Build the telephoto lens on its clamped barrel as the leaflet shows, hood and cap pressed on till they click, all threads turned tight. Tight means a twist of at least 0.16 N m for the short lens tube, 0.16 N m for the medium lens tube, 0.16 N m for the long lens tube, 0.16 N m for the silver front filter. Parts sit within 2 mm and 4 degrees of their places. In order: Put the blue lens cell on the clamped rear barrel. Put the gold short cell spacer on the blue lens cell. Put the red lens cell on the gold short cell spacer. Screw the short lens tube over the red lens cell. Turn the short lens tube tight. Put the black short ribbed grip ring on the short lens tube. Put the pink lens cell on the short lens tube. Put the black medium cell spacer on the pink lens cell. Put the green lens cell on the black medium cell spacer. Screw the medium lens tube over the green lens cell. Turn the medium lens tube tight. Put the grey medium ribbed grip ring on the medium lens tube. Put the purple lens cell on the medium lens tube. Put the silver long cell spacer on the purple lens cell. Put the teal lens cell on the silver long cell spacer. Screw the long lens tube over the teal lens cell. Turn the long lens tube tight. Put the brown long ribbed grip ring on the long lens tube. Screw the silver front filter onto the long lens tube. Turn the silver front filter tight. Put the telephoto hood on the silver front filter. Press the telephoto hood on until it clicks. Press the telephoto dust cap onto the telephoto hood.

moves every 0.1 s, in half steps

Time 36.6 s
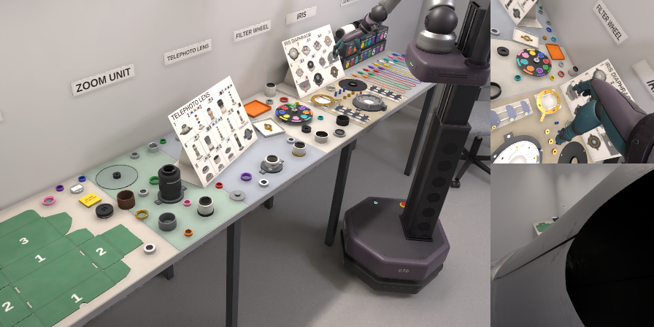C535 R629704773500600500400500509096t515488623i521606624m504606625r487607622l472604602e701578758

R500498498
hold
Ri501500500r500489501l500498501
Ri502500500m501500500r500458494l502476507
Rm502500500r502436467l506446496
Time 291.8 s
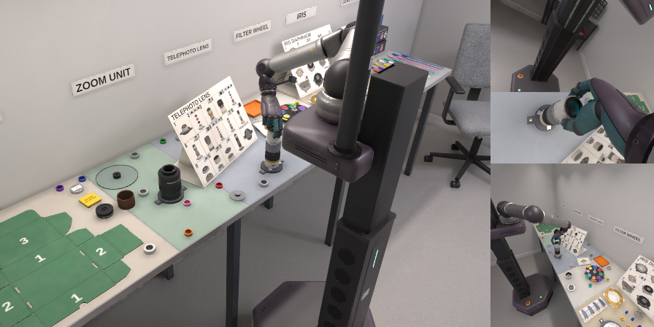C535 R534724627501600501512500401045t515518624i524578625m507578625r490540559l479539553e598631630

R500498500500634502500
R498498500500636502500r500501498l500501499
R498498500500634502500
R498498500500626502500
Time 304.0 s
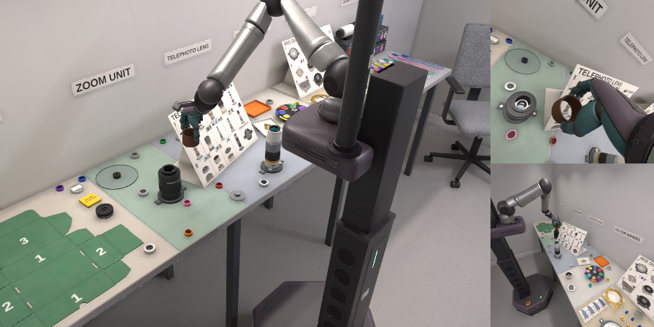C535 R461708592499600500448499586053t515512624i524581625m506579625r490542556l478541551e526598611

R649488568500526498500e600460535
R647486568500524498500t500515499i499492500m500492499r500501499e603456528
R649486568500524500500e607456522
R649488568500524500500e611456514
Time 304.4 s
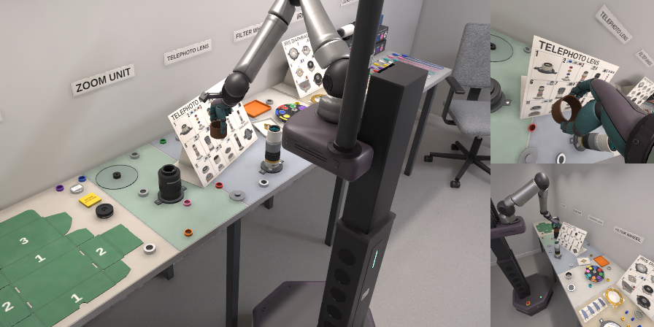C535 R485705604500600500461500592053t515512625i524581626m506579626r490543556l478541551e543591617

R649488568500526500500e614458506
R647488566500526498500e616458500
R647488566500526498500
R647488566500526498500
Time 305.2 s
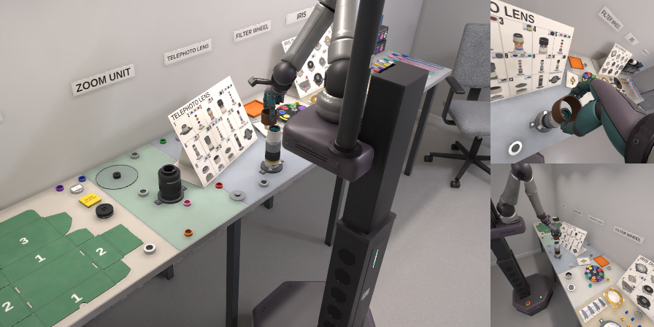C535 R530704625500600500487500599053t514512625i524580626m506579626r490543556l478541551e580578614

R545526518500508498500
R522522507
R508514502
hold
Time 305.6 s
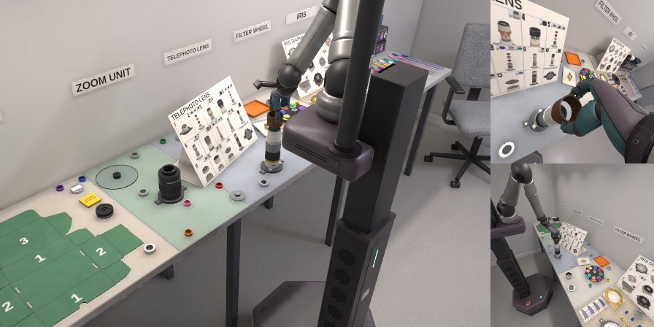C535 R534707627501600500490500599053t514512625i524580626m506579626r490543556l478541551e584581615

hold
hold
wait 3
R498500496
R498500496500500502500
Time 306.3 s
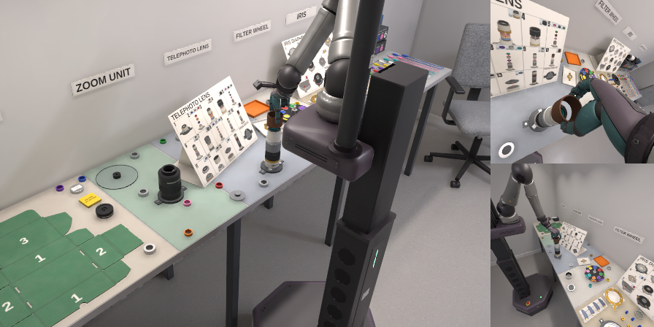C535 R534708627501600500490500599053t514512625i524580626m506579626r490543556l478541551e584582616

hold
hold
hold
R504506498
R504514498
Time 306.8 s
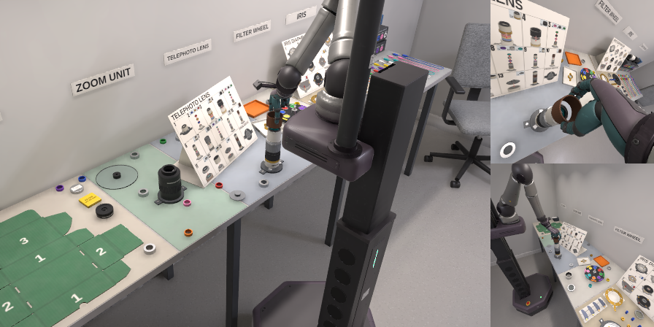C535 R533708627500600500490500599053t514512625i524580626m506579626r490543556l478541551e584582616

R506522498
R504524498
R502530498
R502536498
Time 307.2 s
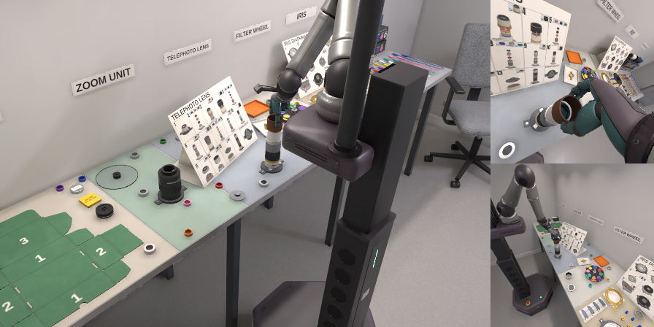C535 R534712627500600500490500599053t514512625i524580626m506579626r490543556l478541551e584587619

R500540498e498552530
R502542498
R500542498
R500542498t502516498i499492499m501493498
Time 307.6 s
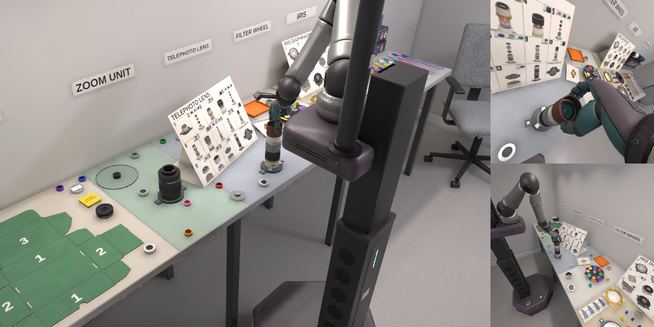C535 R534719627500600500490500599053t514511625i524580626m506579626r490543556l478541551e583595624

R502534498
R500524498
R500514498
R500508498
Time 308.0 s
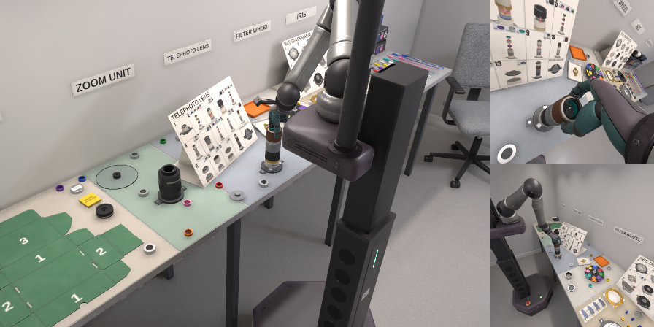C535 R534724627500600500490500599053t514511624i524580626m507579625r490543556l478541551e582600627

hold
hold
hold
R500500498
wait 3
R500500498500502500500t502510499i499496499m500496499
R500502498t500502500i500499500m500499500
R500500498t500498500i500502500m500502500
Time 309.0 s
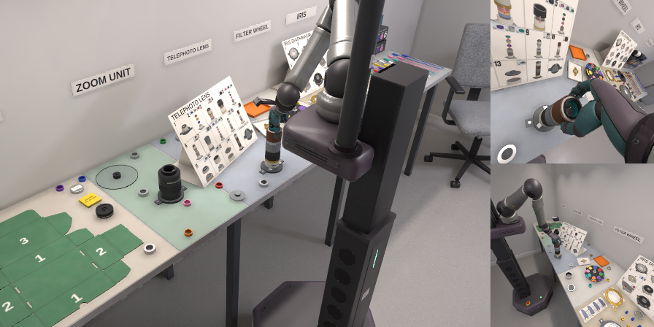C535 R534724627500600500490500600054t514511624i524580625m507579625r490543556l478541551e582600627

R500494498t500496500i500504500m500504500
R502478496t501493500i500508500m500510500r500499501l500499501
R506462500502498500500t501493500i500508500m500509500r500499502l501498503
R525444517t501497500i500505500r500499505l500498505
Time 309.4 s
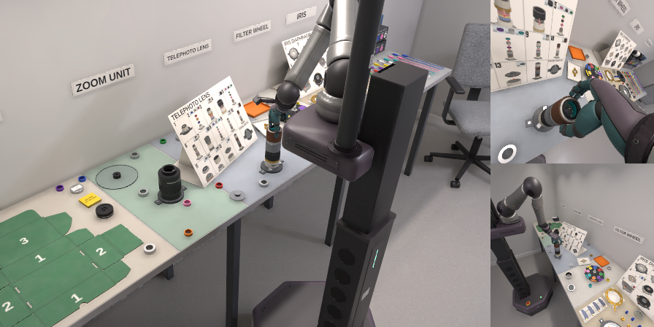C535 R534721627500600500490500600068t515504624i524588625m507588625r490542557l478540552e582597625

R550438537500498500500m499502500r500499504e555416443
R579462562m499500500r500499507l500500502e577436444
R600496577l501500502e590472459
R611530588r500499505e591510477
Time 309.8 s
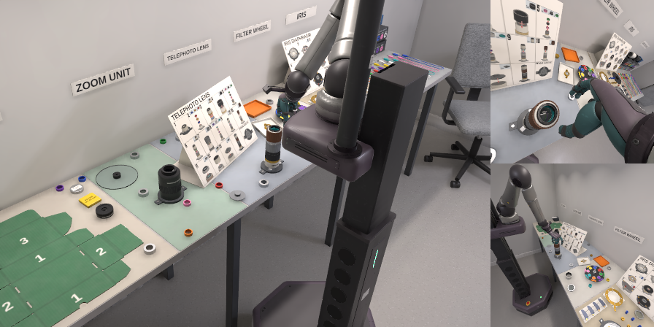C535 R544715635500600500489500599070t515504624i524589625m506590625r490540564l478539556e593587617

R615548592r500500502e589532487
R617556592l500500502e587544491
R615560590
R615560590l500500502
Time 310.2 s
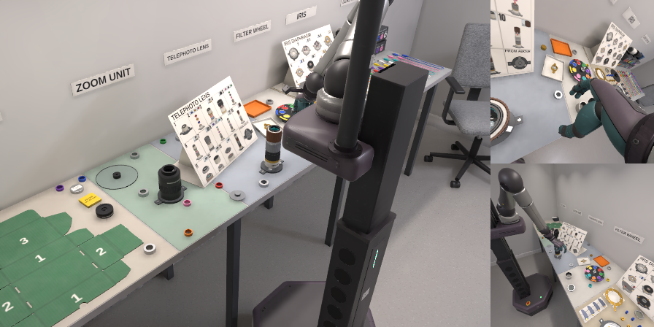C535 R563723651500600500489500599070t515504624i524589625m506590625r490540566l479539558e607592616

R615560588
R615560588
R615558588e565570491
R615558590
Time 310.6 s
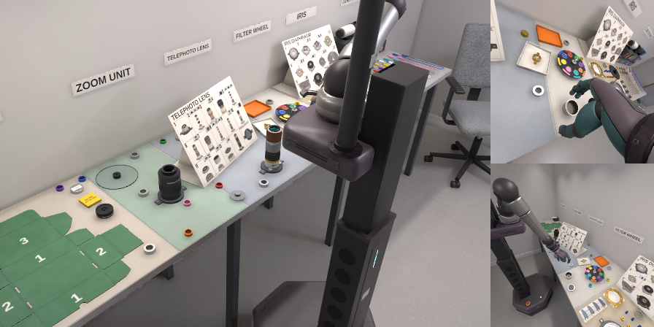C535 R581733666500600499489501599070t515504624i524589625m506590625r490540566l479539559e617602615

R613558590
R613558590
R611558588
R610556586
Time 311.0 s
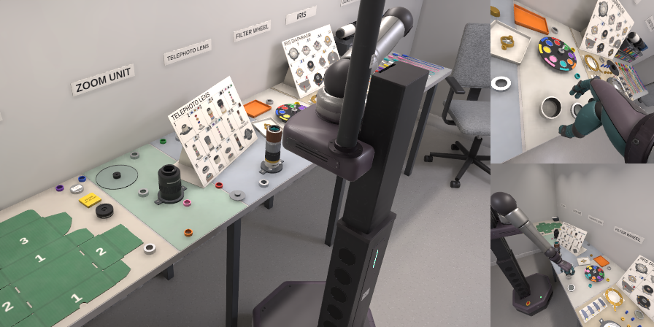C535 R600743681500600499489501599070t515504624i524589625m506590625r490540566l479539559e625615614

R600554577
R577548560
R552542539
R527530519
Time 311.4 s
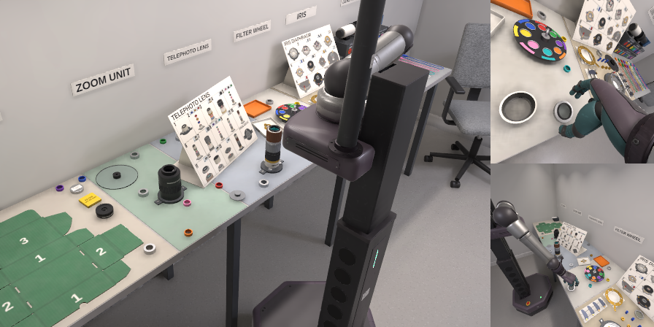C535 R614752692500600499489501599070t515504624i524589625m506590625r490540566l479539559e628629614

R514518509
R504508502
hold
hold
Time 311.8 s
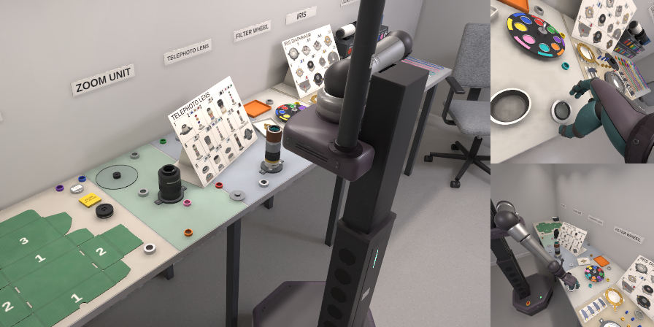C535 R615754694500600500489500599070t515504624i524589625m506590625r490540566l479539559e628632614

hold
R498524498
R498544500
R498550498
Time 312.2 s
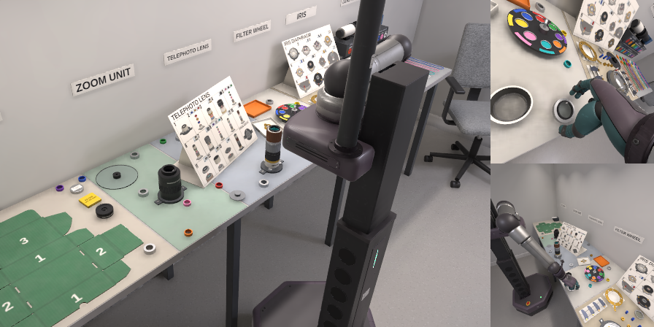C535 R615759694500600500489500599070t515504624i524589625m506590625r490540566l479539559e628635614

R498534500
R500518498
hold
hold
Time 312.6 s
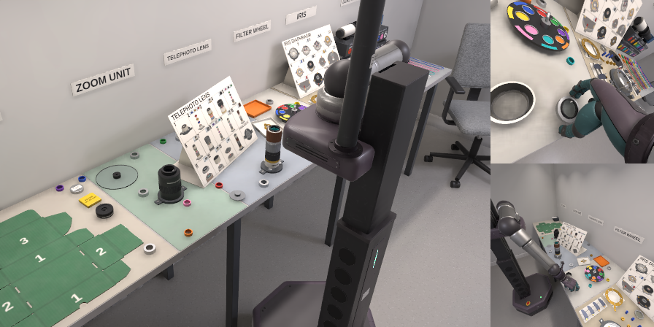C535 R615762694500600500489500599070t515504624i524589625m506589625r490540566l479539559e628640614

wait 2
Rt500513500i500488500m500488500
hold
R498498498t500512500i500488500m500488500
Rt500499500i500499500m500497500
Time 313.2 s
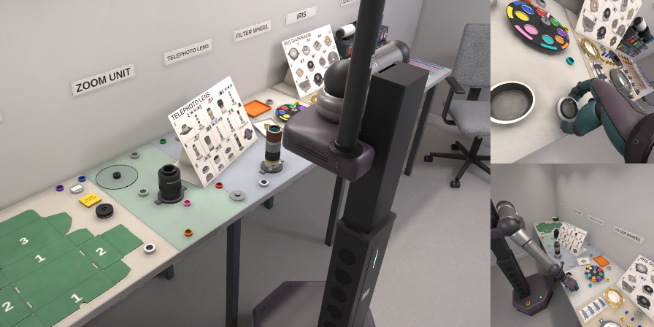C535 R615762694500600500489500599052t515512624i524580626m506579626r490540566l479539559e628640614

Rt500505500i499498500m500500499
Rt501511499i499496499m500498499r500500497l500500497
Rt501516498i499494499m500496499l501500497
Rt501514498i500493499m500495499
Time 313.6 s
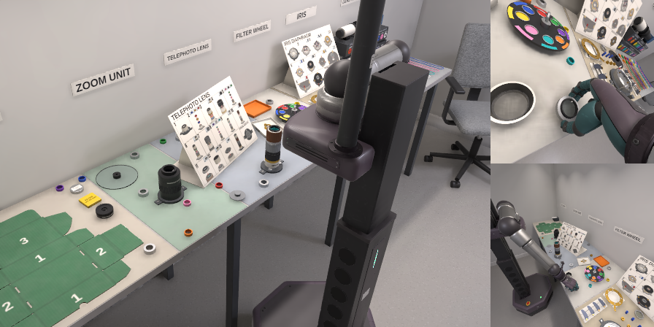C535 R615762694500600500489500599051t515514624i524581625m506580625r490540563l479539557e628640614

R498488498t501514498i500490499m500492499r500500497l501501498
R496468496l500500498
R479444481i499490499r500500497l500500498
R450426457500498500500t501515498r500500497l500500498
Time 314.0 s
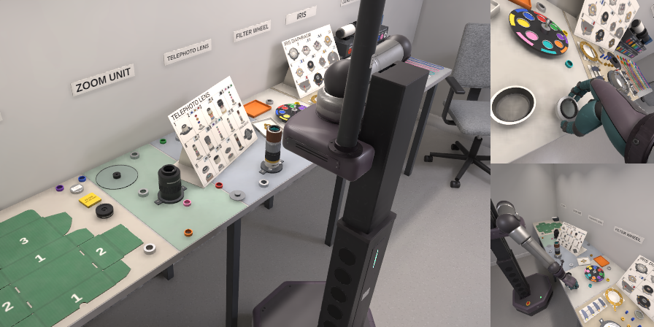C535 R614757693500600500489500599051t515513624i524580625m506579625r490540560l479539555e628636614

R425420436500484500500
R410422423500458500500r500501497l500501498
R408430421500432500500
R410438423500414500500
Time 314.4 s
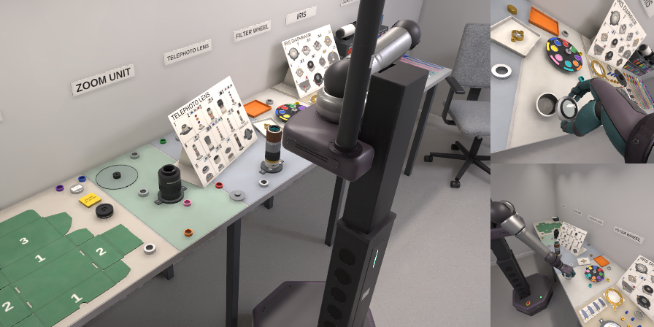C535 R599745681500600500466500594051t515513624i524580625m506579625r491541557l479540552e631622610

R412442425500406500500r499501499l500501499
R412442427500404500500e545500450
R414442427500402500500e530500466
R414444427500402502500r500501499l500501499
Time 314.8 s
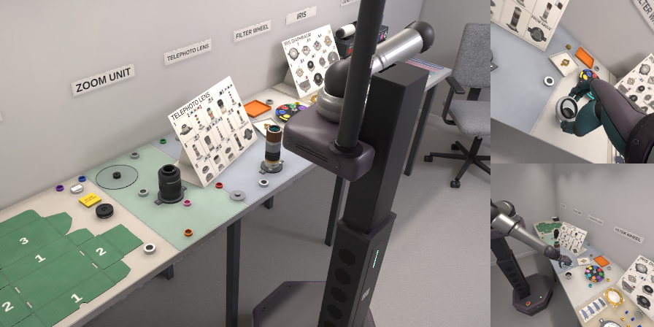C535 R585736669501600500423501564051t515513624i524580625m506579625r490542557l478541552e639620602

R414444427498400502500
R414444427498402502500
R414444427498402500500
R412444427500402500500
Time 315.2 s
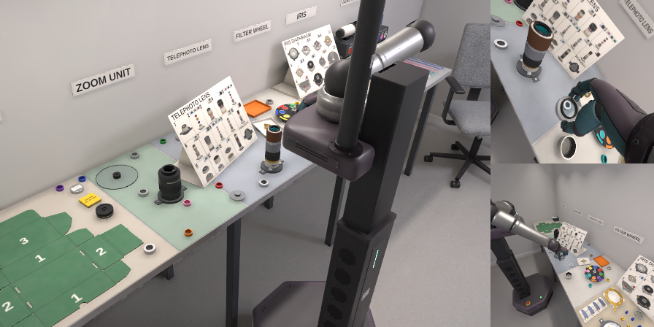C535 R571727657501600500401501514051t515513624i524580625m506579625r490542556l478542551e639619602

R412444427500402500500
R414444427498402502500
R414444427498402500500
R414444427498402500500
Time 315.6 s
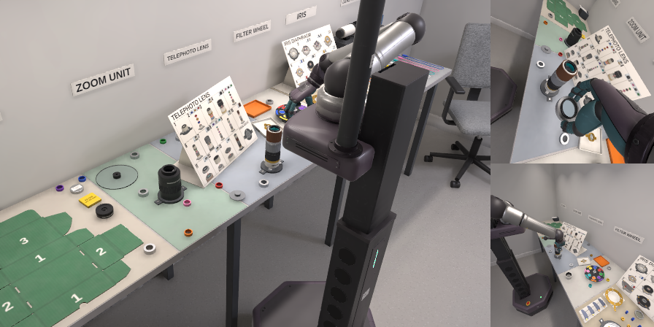C535 R557718646500600501409501460051t515513624i524580625m506579625r490542556l478542551e632616608

R414448427498402500500
R414456427498402500500e423492558
R416466427498406500500e419498558
R418476429498410500500e413504557
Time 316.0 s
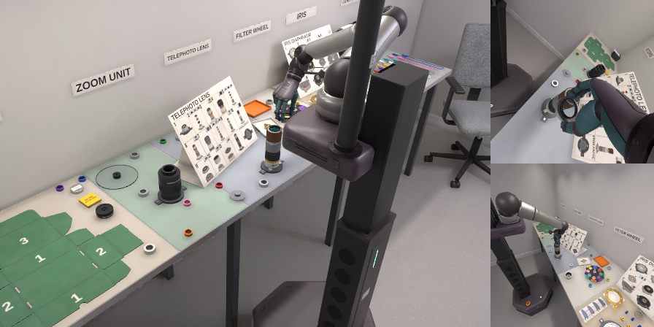C535 R543711634500600500443500418051t515513624i524580625m506579625r490542556l478542551e620614617

R429488440500422500500
R446500453500440500500
R466508468500460500500
R481508481500478500500
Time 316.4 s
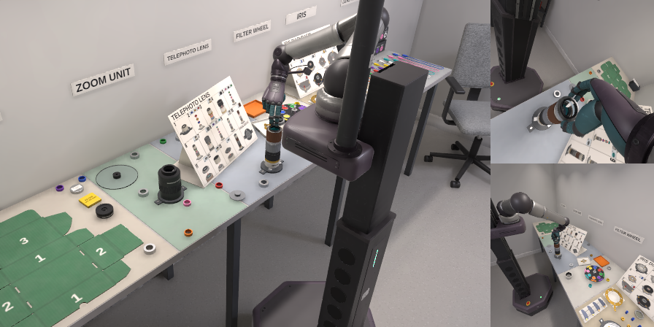C535 R534711627500600500473500404051t515513624i524580625m506579625r490542556l478542551e608615624

R492506492500490500500
R496504496
hold
hold
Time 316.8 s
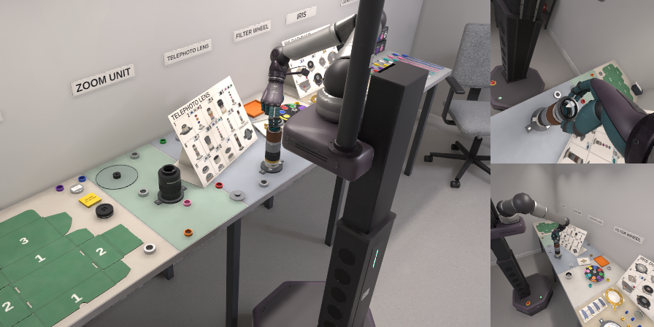C535 R534712627500600500476500403051t515513624i524580625m506579625r490542556l478542551e606615625

hold
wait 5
R500510498500500504500
R498522498
R498528498502500504500
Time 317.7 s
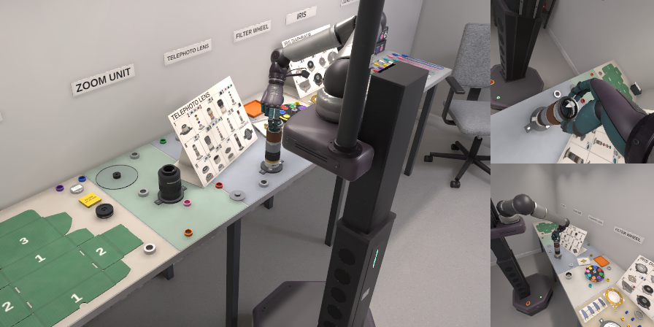C535 R533714627499600500476500403051t515513624i524580625m506579625r490542556l478542551e606617625

R498524498
R500518496
R500512496500500502500
R500508496
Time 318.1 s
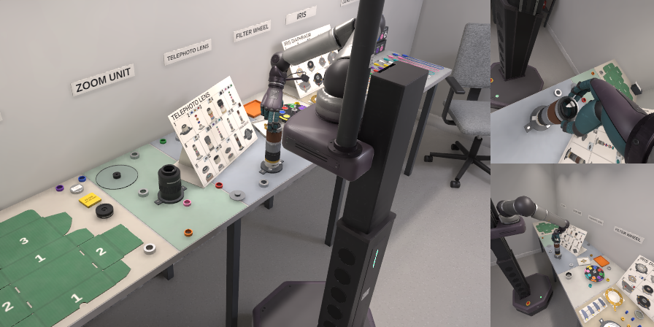C535 R533717627498600500476500403051t515514624i524580625m506579625r490542556l478542551e606619626

hold
hold
R502502498500526500500t502517498i499490499r500501500
R502502498500556500500t502518498m500492498
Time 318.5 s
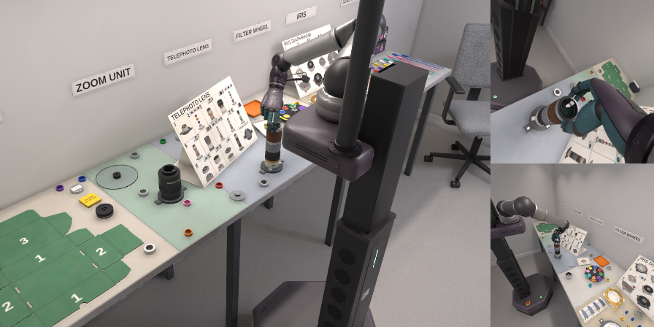C535 R533717627498600500470500405051t515514624i524580625m506579625r490543556l478542551e607619626

R502502500500592500500e574488460
R502502500500618500500
R502500500500634500500
R502500498500640500500
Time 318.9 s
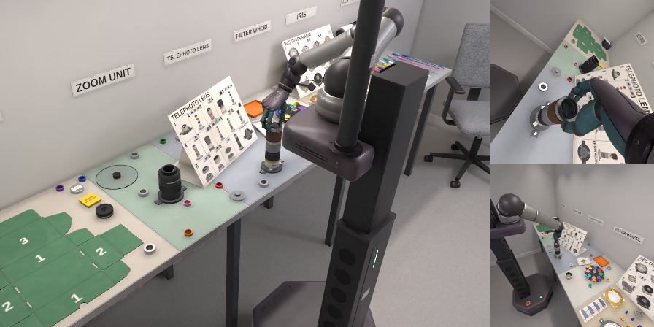C535 R533717627499600502419500442050t515513624i524580625m506578625r490543556l478542551e618615619

R502502498500642500500
R502502496500642502500
R500502496500642502500
R500500496502644502500e363386515
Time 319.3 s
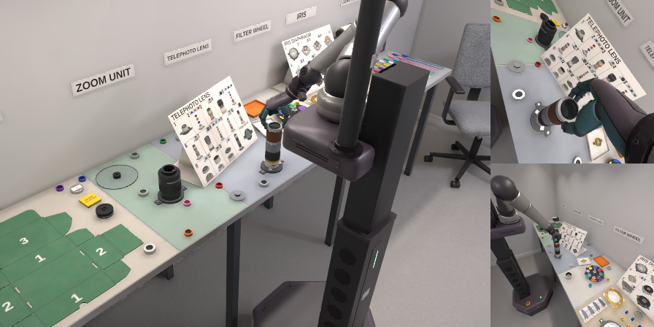C535 R533717627500600501401500516050t513512624i524578625m506577625r490543556l478542551e616599614

R500500498502644502500t505519497m500494499
R504500498502644500500
R506500498502642498500t508521497i499494499m500496499
R506500498502642496500e360506537
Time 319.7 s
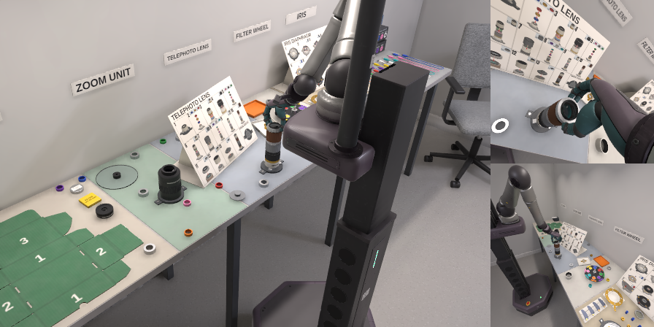C535 R534717627500600501443500582051t513511624i523577625m506577625r490543556l478542551e592588618

R504500496502642496500
R502502494502642496500e388536534
R500502494500642496500
R500500494500642496500e424548526
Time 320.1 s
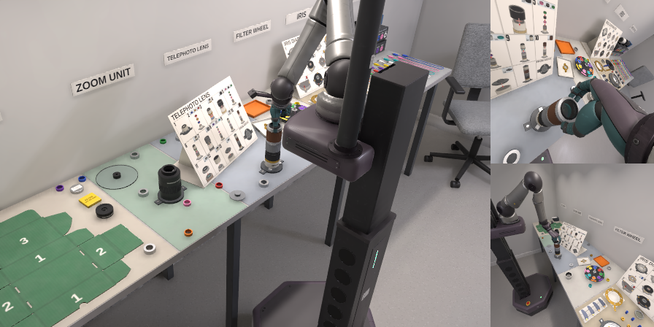C535 R534717627502600500519500598051t514512624i523578625m506577625r490543556l478542551e574592623

R498500494500642498500
R498500494500642498500
R496500496500642498500e479552521
R496500496500642500500
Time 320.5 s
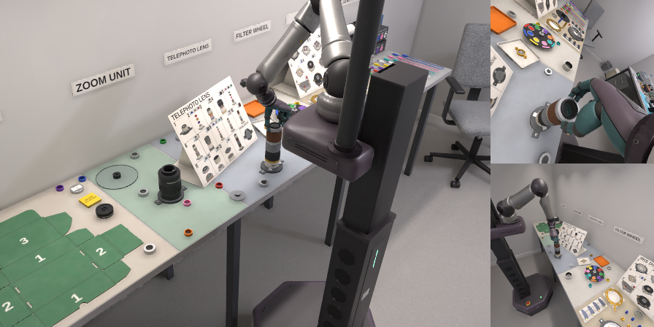C535 R534718626502600499583499555051t515513624i523579625m506578625r490543556l478542551e567599627

R496500498500644500500
R496500498500644500500
R496500500500644500500t505519498i499490499m500493499e537546518
R498500500500642500500
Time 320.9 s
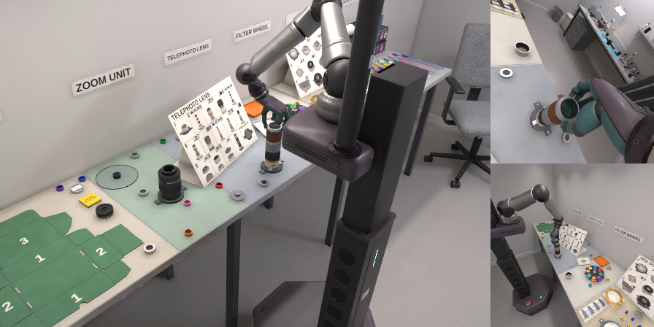C535 R533718626500600498598500479050t516514624i523580625m506578625r490543556l478542551e569606630

R498500502500642500500
R500502502500642502500
R500502502500642502500
R500500502500644502500
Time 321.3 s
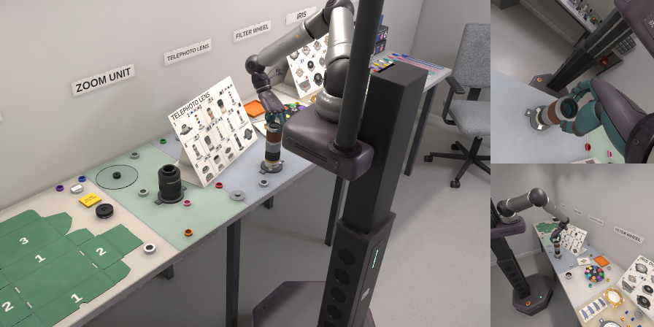C535 R533718626498600499554500416050t517514624i523580625m506578625r490543556l478542551e580611631

R500500502500644500500t502518498
R502502502500644500500e618508474
R502502502500642502500e632518465
R502502502500644502500e649528452
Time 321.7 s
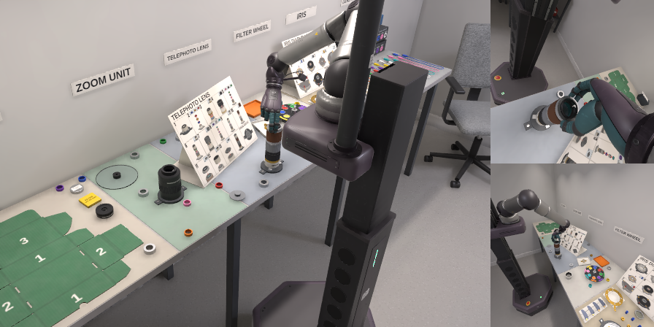C535 R533718627498600501477501403050t516513624i523580625m506578625r490543556l478542551e598612627

R504502502500644502500e645530442
R502502500500644502500e632510433
R502500500500644502500
R502500500500642502500t501518497e567454442
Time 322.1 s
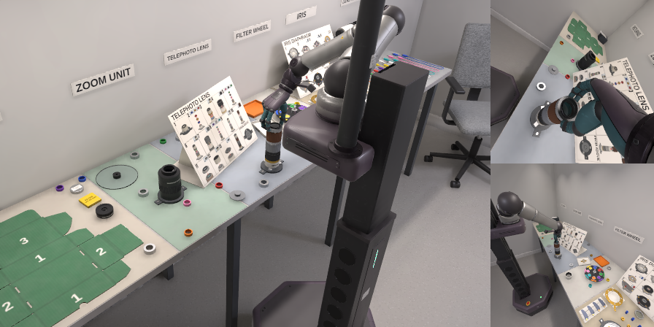C535 R533718627500600502414501449050t516513624i523580625m506578625r490543556l478542551e619614618

R502502498500640502500
R500502496500638502500
R500502494500638502500
R500500496502636502500
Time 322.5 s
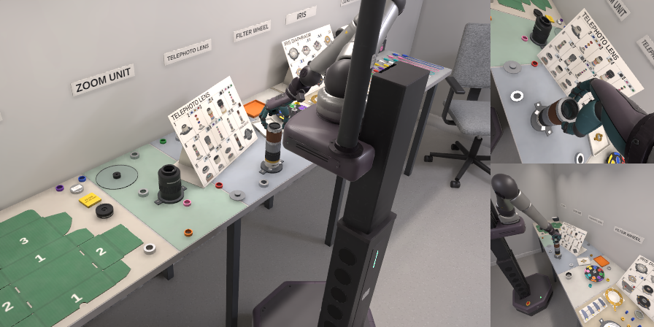C535 R533718627501600501403500523051t512512624i523578625m506577625r490543556l478542551e614597614

R504500500504602500500e341412517
R506500500504560498500t507520498i500493499
hold
R504500498502510500500
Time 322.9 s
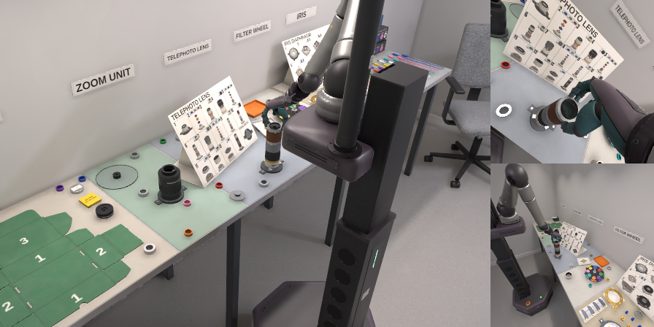C535 R534718627501600502416500555050t515513624i524579625m506578625r490543556l478542551e595586616

hold
hold
hold
R498500498500502500500t502511499i499495500m500496499
Rt500501500i500499500m500499500e482496503
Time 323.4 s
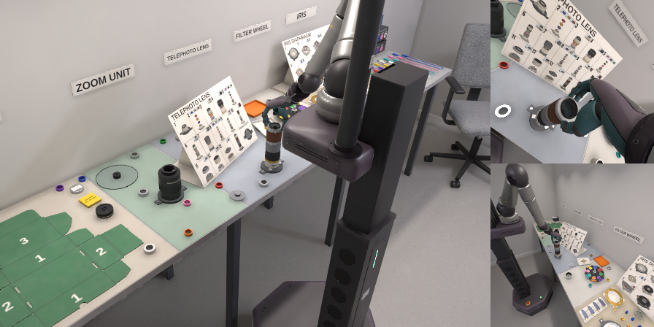C535 R534718627501600502417500556051t516513624i524579625m506578625r490543556l478542551e594586616

R498500496500498500500t500498500i500502500m500502500
R498502496498492500500t500496500i500504500m500504500e496498502
R498502496496476502500t500492500i500509500m500511500r500499502l500499501e532510498
R498500494496456502500t500491500i500509500m500511500r500498503l500498504
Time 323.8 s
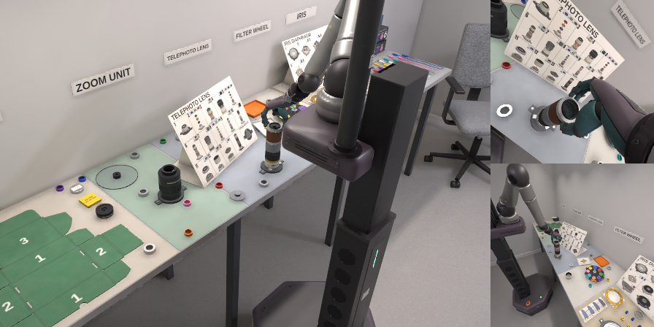C535 R533718627501600501415500552060t515508624i524584625m506583625r490543556l478542551e593586616

R498500494496428502500t500495500i500506500m500507500r500498507l501497504
R502500496498404500500r500500505l501498505e690632474
R508500502500388500500t500501500r500499503l500500503e698680469
R510496509502378500500r500500502l500500503e649692478
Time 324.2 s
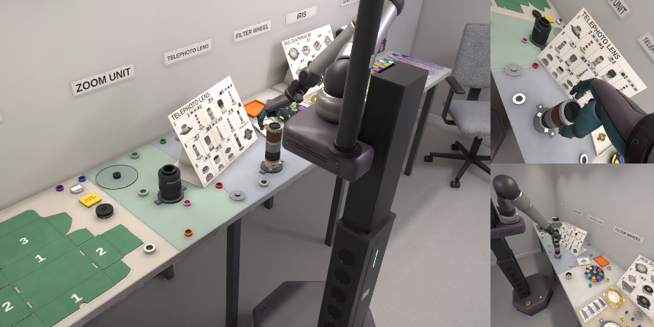C535 R533719625501600499400501507071t515503624i524590625m506590625r490541563l478539556e618602614

R508494508502370502500r500500502e574668500
R502494504500364502500r500500502
R500496500498360502500r500500502l501500502
R498498496498356500500
